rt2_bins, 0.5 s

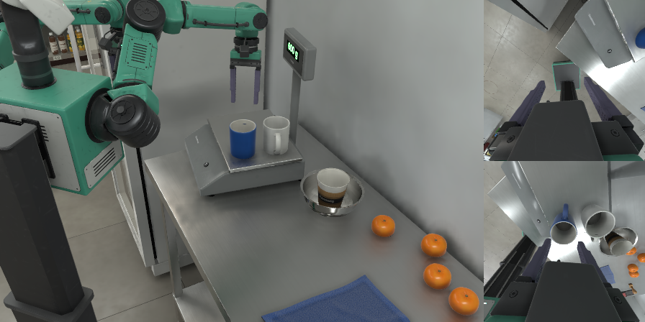R 474 -308 280, -17 -3 -98, 17 -99 0, 54. L 390 3 311, 0 0 -100, 0 -100 0, 80. Camera -617 -675 878, 77 26 -58, 32 -95 0

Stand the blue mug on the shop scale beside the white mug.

0 123 126 135 128 127 128 83 128 128 128 128 128 128 0
